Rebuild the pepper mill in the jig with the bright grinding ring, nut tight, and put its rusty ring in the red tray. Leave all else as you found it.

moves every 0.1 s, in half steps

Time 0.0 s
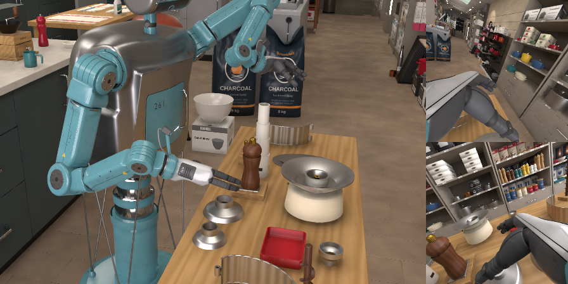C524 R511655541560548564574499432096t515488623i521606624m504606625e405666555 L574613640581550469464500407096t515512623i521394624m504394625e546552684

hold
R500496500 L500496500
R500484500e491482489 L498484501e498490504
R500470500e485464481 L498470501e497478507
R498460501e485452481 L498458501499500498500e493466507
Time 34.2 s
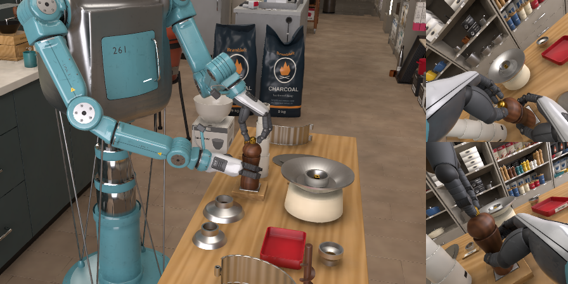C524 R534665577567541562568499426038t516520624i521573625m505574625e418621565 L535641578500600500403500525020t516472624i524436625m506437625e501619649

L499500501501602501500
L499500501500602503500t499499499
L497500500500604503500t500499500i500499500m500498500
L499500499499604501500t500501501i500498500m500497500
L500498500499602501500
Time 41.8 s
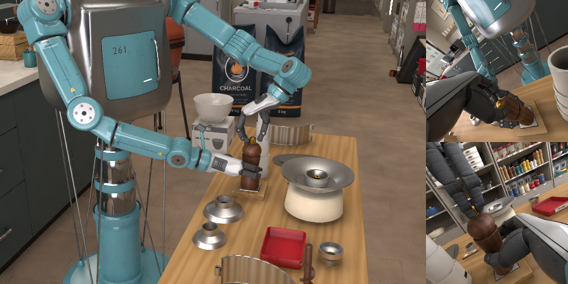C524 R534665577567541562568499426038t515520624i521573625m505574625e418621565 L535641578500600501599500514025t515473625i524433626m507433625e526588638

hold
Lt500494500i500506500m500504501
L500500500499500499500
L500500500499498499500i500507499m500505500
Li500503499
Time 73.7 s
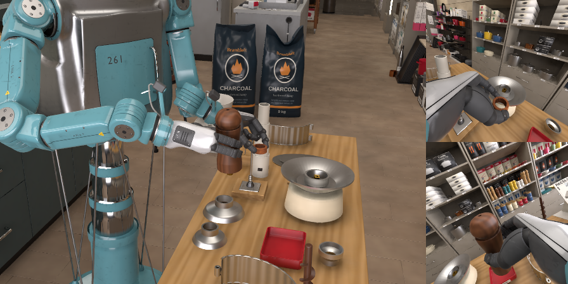C524 R515610488567540562568500426038t515520624i521572625m504574625e397607499 L537635543554564445429500430019t515477624i516431625m506455563e487627623

B545459499
B543461499
B539465500
B534470500
B527476499
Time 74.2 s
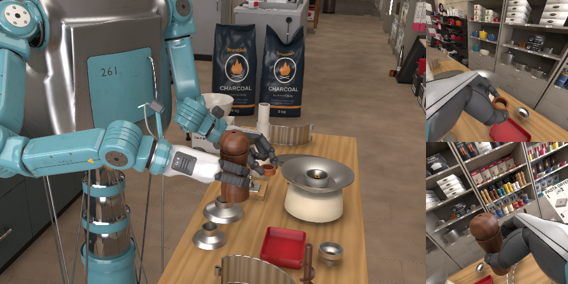C524 R517610457568540562567500426038t515520624i521572625m504574625e400607468 L539635513554564445429500430019t515477624i516431625m506455563e489627592

B518484499
B509492500
hold
hold
hold
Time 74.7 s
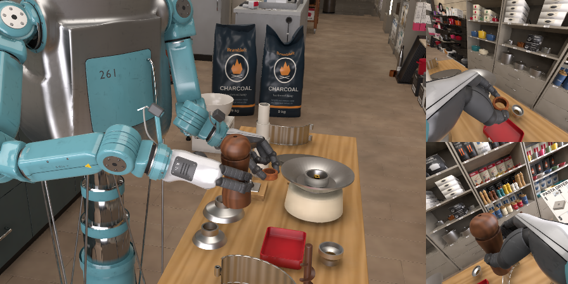C524 R517610453568540562567500426038t515520624i521572625m504574625e400607461 L539634509554564445429500430019t515477624i516431625m506455563e490627585

hold
hold
hold
hold
L507510496
L517524488501500501500
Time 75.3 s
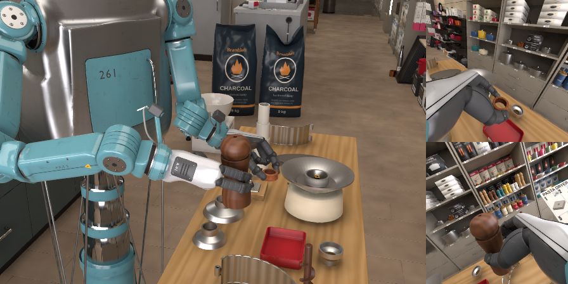C524 R517610453568540562567500426038t515520624i521572625m504574625e400607461 L540635508554564445429500430019t515477624i516431625m506455563e490627585

L526544478503500503500
L533564474503500503500
L535578475503500503500
L533582477504500504500
L529582478504500504500e513486471
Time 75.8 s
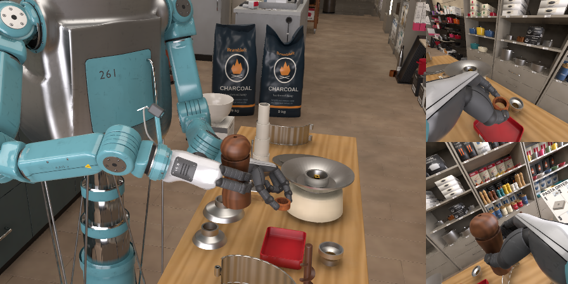C524 R517610453568540562567500426038t515520624i521572625m504574625e400607461 L548653502552567447429500430019t515477624i516431625m506455563e492625580

L524580481503500503500e521484473
L515562487503500503500e522486480
L507540496e515490487
L503520500
hold
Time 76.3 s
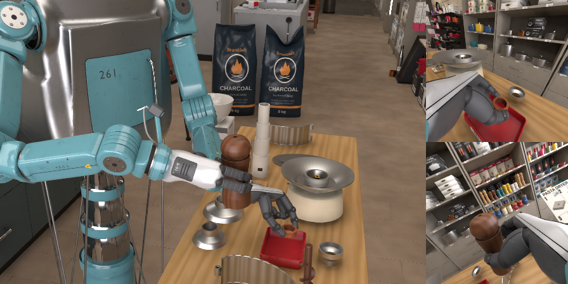C524 R518610453568540562567500426038t515520624i521572625m504574625e400607461 L552667499551569449429501430019t515477624i516431625m506455563e496622575

hold
hold
L500510500
L500522500e506496494
L499538499e511492488
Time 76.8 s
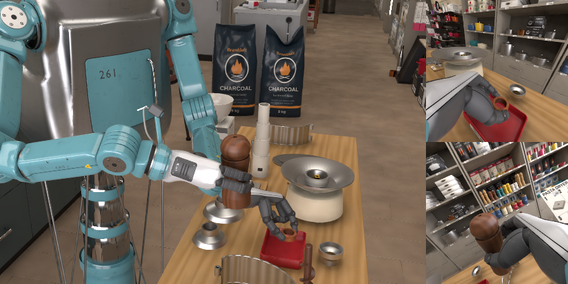C524 R517610453568540562567500426038t515520624i521572625m504574625e400607461 L552671499551569449429500430019t515477624i516431625m506455563e496622574

L499548499e509488481
L499542499e505490483
L500528500e502492486
L500518500e504494490
L500510500e504494493
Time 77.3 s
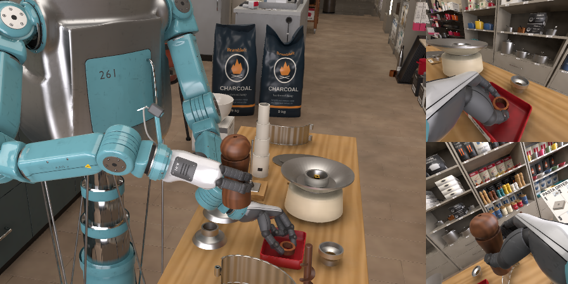C524 R517610453568540562567500426038t515520624i521572625m504574625e400607461 L552680499551569449429500430019t515477624i516431625m506455563e498619570

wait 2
L500500500
hold
Lt501488497i501512497
Lt500496499i500504499
Lt500501500i500499500
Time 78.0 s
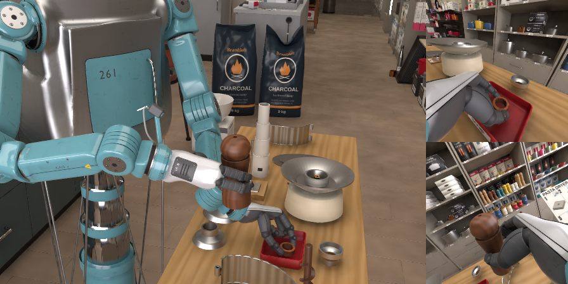C524 R517610453568540562567500426038t515520624i521572625m504574625e400607461 L552680499551569449429500430020t515478624i515430625m506455563e498619570

Lt500501500i500499500
Lt500502500i500498500
Lt500502500i500498500
L500500500t500504500i500495500m500500502
Lm500501506
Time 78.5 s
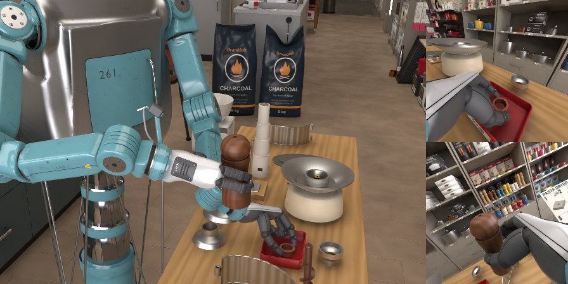C524 R517610453568540562567500426038t515520624i521572625m504574625e400607461 L552680499551569449429500430025t515481624i515427625m506455563e498619570

hold
Lm500500506
Lm500500506
hold
L500498500m500500503
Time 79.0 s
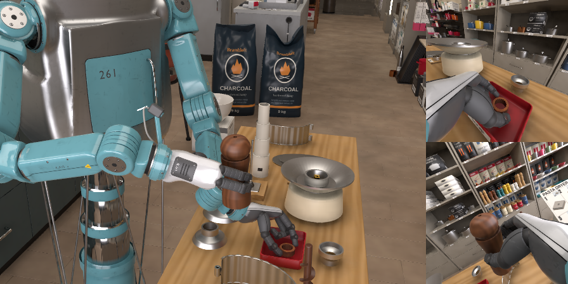C524 R517610453568540562567500426038t515520624i521572625m504574625e400607461 L552680499551569449429500430028t515483624i515424625m506456573e498619570

L500492500
L500482500m500500501
L500464500
L499446501
L500424500
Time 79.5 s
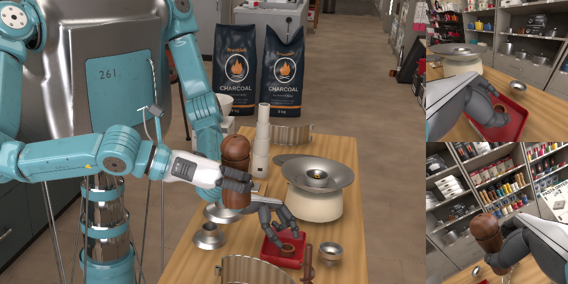C524 R517610453568540562567500426038t515520624i521572625m504574625e400607461 L552672499551570449429500430028t515483624i515423625m506456574e500620573

L500406500e526500522
L501400501
L501398499
L501396499
L500396500e524484492
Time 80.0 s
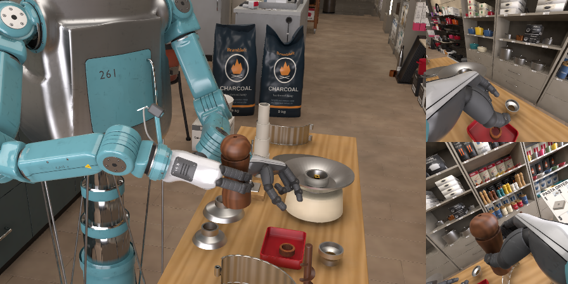C524 R517610453568540562567500426038t515520624i521572625m504574625e400607461 L552645499550570449429500430028t515483624i515423625m506456574e505619577

L500398500e527480487
L501402499e524478481
L501424499
L500450500
L500476500
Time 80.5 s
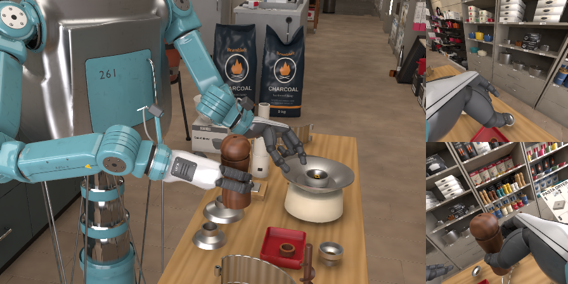C524 R517610453568540562567500426038t515520624i521572625m504574625e400607461 L552623499550570449429500430028t515483624i515423625m506456574e511615573

hold
hold
hold
B498502500
B492508499
B484516498
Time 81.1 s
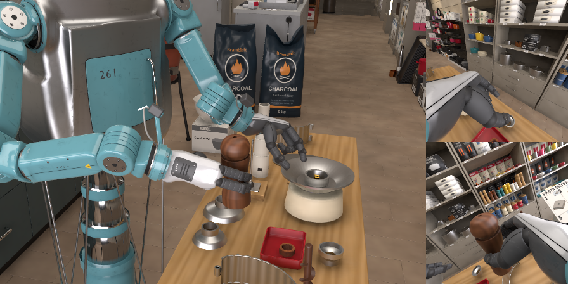C524 R517610454568540562567500426038t515520624i521572625m504574625e400607463 L552623500551570449429501430028t515483624i515423625m506456574e511614575

B476524496
B469531495
B464537495
B460541495
B457543494
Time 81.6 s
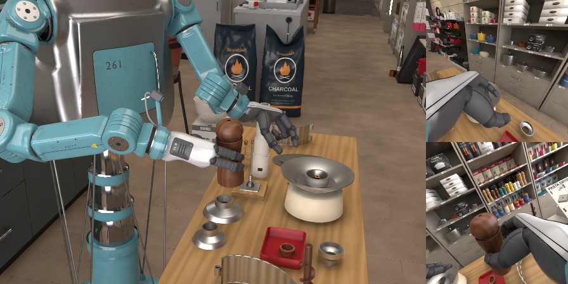C524 R515610478569540560566500425038t515520624i521572625m504574625e398607489 L550623523550569448428500431028t515483624i515423625m506456574e510614599

B456544493
B457544493
B459543494
B462539495
B466534495
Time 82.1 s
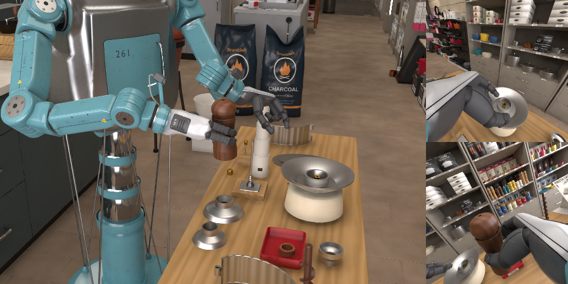C524 R512610511570540559564500423038t515520624i521572625m504574625e395607524 L549622555548569447426500433028t515483624i515423625m506456574e511614631

B472528496
B480520497
B488512498
B495505499
hold
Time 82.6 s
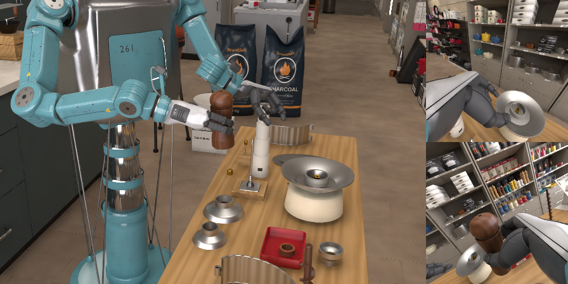C524 R511610524571540558563500423038t515520624i521572625m504574625e394607538 L548622568548569446425500434028t515483624i515423625m506456574e511614644

hold
hold
hold
hold
hold
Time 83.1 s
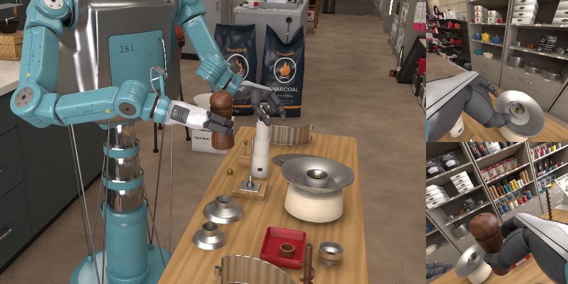C524 R511610523571540558563500423038t515520624i521572625m504574625e394607538 L548622567548569446425500434028t515483624i515423625m506456574e511614644

L507498504500506503500
L513494509503514505500
L524490515503524508500
L536488520504532511500
L546490529502536513500
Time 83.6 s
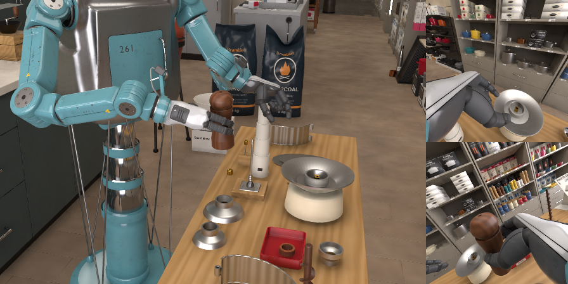C524 R511610523571540558563500423038t515520624i521572625m504574625e394607538 L553621570534573441415497447028t515483624i515423625m506456574e516614651

L554492535502538513500
L560498541499538510500e549486587
L566508546497538510500e546482597
L567522551495538509500e537482605
Ri500489498 L565538556492538506500e527480607
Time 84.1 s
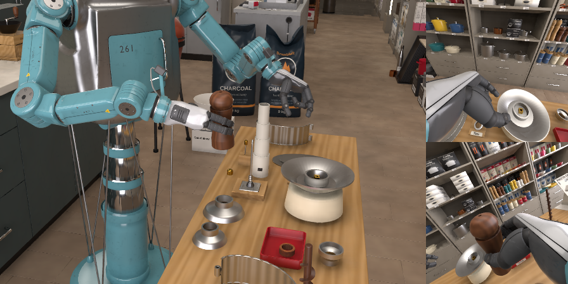C524 R511610523571540558563500423038t515520624i521572625m504574625e394607538 L568622581505574433403488480028t515483624i515423625m506456574e528611675

L561554558492538503500e515476605
L556568558490536502500e509472594
L547582556487536500500
L538590554487536497500
L526586543490530497500
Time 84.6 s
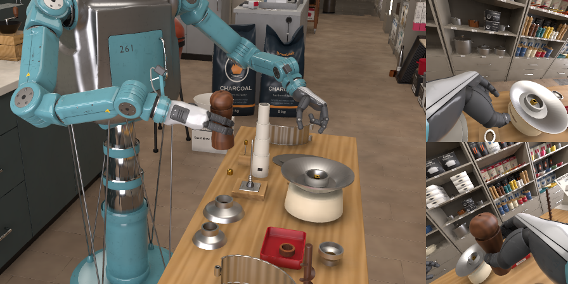C524 R511610523571540558563500423038t515520624i521572625m504574625e394607538 L580640596480568429402487516028t515483624i515423625m506456574e530604698

L515578534490524497500
L508572531491522495500e506490505
L505566528492518494500e498506496
L499562523492516494500e483528486
L496562517492518494500e465550473
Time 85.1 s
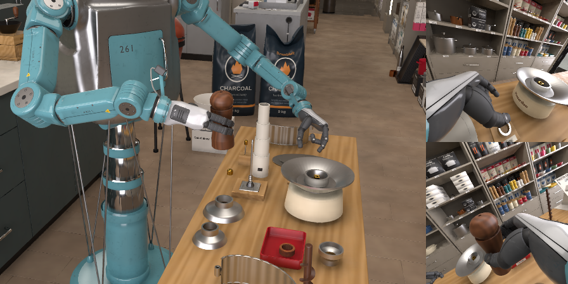C524 R511610524571540558563500423038t515520624i521572625m504574625e394607538 L582659603469563429407494535028t515483624i515423625m506456574e530604699

L491556513494518492500e457554464
L487550512494516492500
L488534508497510495500
L492518503498504499500
hold
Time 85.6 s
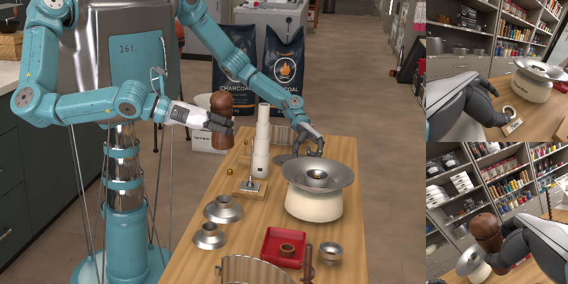C524 R511610523571540558563500423038t515520624i521572625m504574625e394607538 L579670606464561430411500545028t515483624i515423625m506456574e523613691

hold
hold
L500504497t500504500i500496500
L498510493
L492518488t500503500i500497500
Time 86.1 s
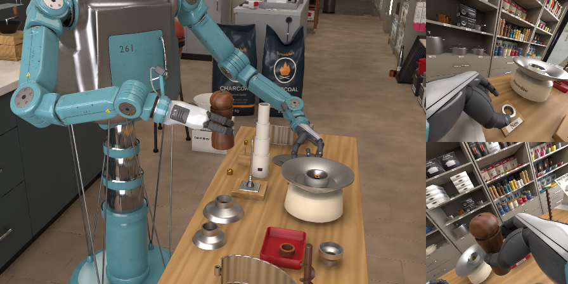C524 R511610523571540558563500423038t515520624i521572625m504574625e394607538 L579671605464562430411500545033t515486624i515420625m506456574e522614690

L487524484
L489528482
L489526482
L490522484
L492520488
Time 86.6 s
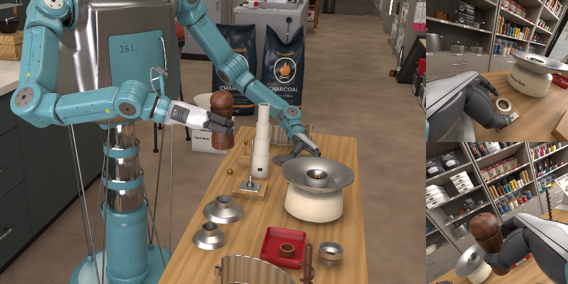C524 R511610523571540558563500423038t515520624i521572625m504574625e394607538 L576678601464561430411500545033t515486624i515420625m506456574e520617683

L495514490
L498508493
hold
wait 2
Lt500494500i500506500
Lt500488500i500511500
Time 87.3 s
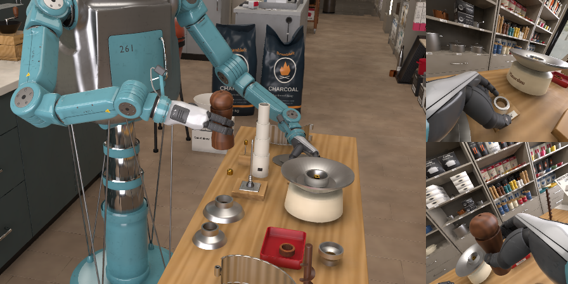C524 R511610523571540558563500423038t515520624i521572625m504574625e394607538 L575679599464562430411500545032t515486624i515421625m506456574e520617681

Lt500496500i500503500
Lt501491499i501507499m500500498
Lt500499500i500504500m499500500
Lt500497500m500500501
Li500502500m500500501
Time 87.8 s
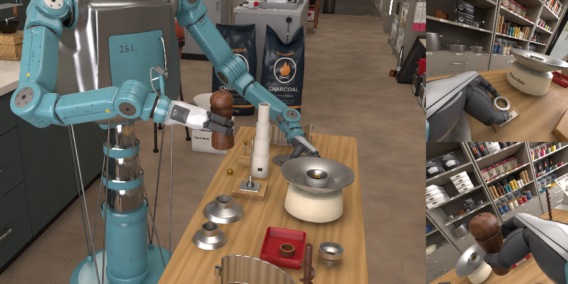C524 R511610523571540558563500423038t515520624i521572625m504574625e394607538 L575679600464562430411500545020t515478624i515429626m506457574e520617681

Lt501492498i501508498m500500498
Lt501486497i501513497m500500497
Lt501486497i501514497m500500497
Lt501485497i501515497m500500497
Li502515496m500500497
Lt501484496m500500497
Lm500500497
hold
Lm500500497
hold
L500498500m500500497
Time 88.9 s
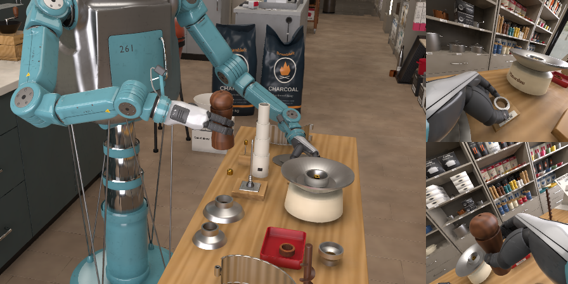C524 R511610523571540558563500423038t515520624i521572625m504574625e394607538 L575679600464562430411500545018t515476624i515430625m506456566e520617681

L500496500
L500490500
L500484500m500499499
L500474500
L502462501
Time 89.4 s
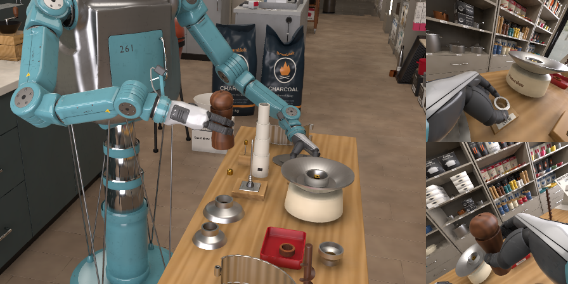C524 R511610523571540558563500423038t515520624i521572625m504574625e394607538 L575676600464562430411500545018t514476624i515430625m506456563e520617684

L499462502
L497470500
L500482500
hold
L500498500
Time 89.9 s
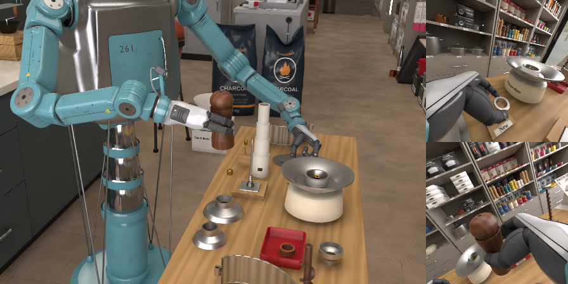C524 R511610523571540558563500423038t515520624i521572625m504574625e394607538 L575670600464562430411500545018t514476624i515430625m506455563e522614690

hold
hold
L507482498500496503500
L514462493501492508500e530470520
L522436487504486514500e550448527
L526418482506482518500
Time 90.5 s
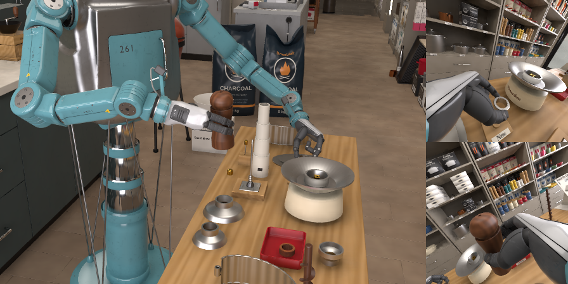C524 R511610523571540558563500423038t515520624i521572625m504574625e394607538 L578662598465561429409494540018t514476624i515430625m506455563e528608693

L519410477506480518500e540450518
L509410474504478517500e518474507
L497410466505476512500e505492497
L484408457508474509500
L465414449508472506500
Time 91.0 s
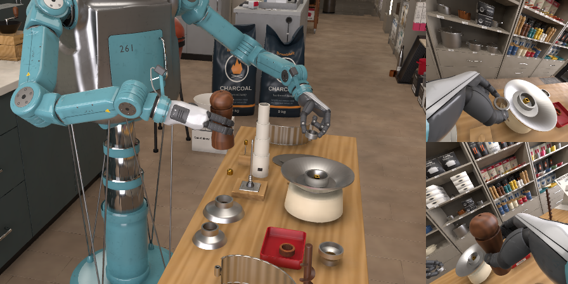C524 R511610524571540558563500423038t515520624i521572625m504574625e394607538 L579638590472561426404480520018t514476624i515430625m506455563e533602694

L447424445506468505500
L430436443506466502500
L416450444507466498500t503485497
L406468446507466495500
L400484451506464492500e457538406
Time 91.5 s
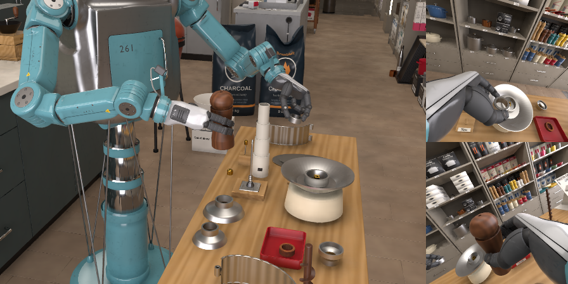C524 R511610523571540558563500423038t515520624i521572625m504574625e394607538 L561622575495565424403480488018t515476624i515430625m506455563e527611676

L396498459505464491500e447534408
L398512468503464490500e436532414
L405524482505464488500e431530430
L416540500503464487500e431528452
L436548516502466486500e439524477
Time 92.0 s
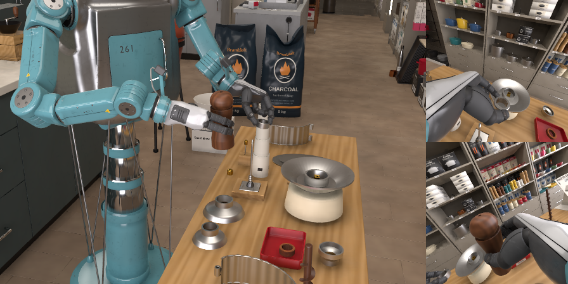C524 R511610523571540558563500423038t515520624i521572625m504574625e394607538 L538626569528566430411490455018t516476624i515430625m506455563e511620657

L460552537501466483500e452522498
L482546545500470484500t501484496
L497536537501478490500
L503522524500486494500
hold
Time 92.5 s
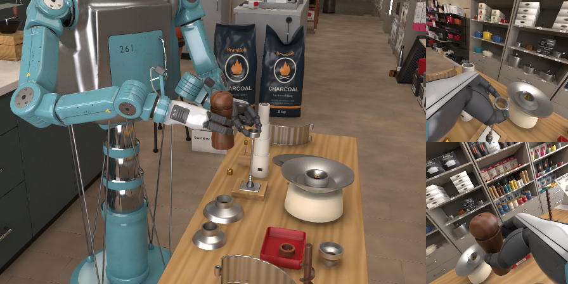C524 R511610523571540558563500423038t515520624i521572625m504574625e394607538 L534636578551561440424499435018t516476624i515430625m506455563e503624659

hold
hold
L499504502
L497510503
L497522503
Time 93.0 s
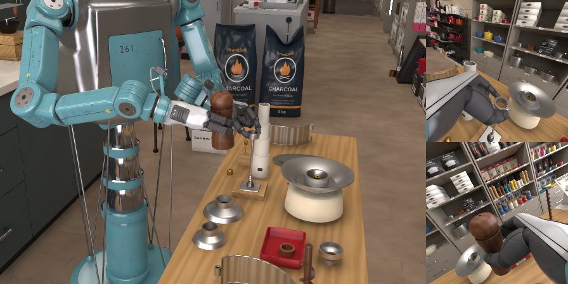C524 R511610523571540558563500423038t515520624i521572625m504574625e394607538 L533638579551561440424500435018t516476624i515430625m506455563e502625659

L499532504
L499548504
L499562502t500484496e491504508
L498568499e492504503
L500570500e489504501
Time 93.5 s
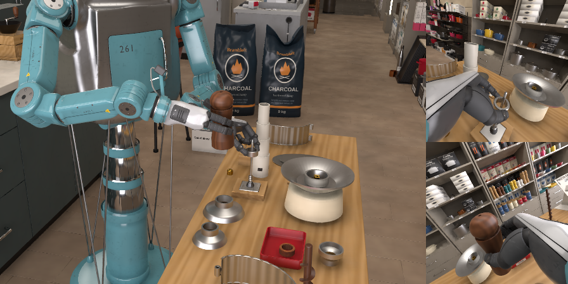C524 R511610523571540558563500423038t515520624i521572625m504574625e394607538 L533653579552561440424500435018t514476624i515430625m506455563e500626662

L499572502e486506501
L499570502e486504498
L499566502e485504493
L500560500e488502490
L500546500
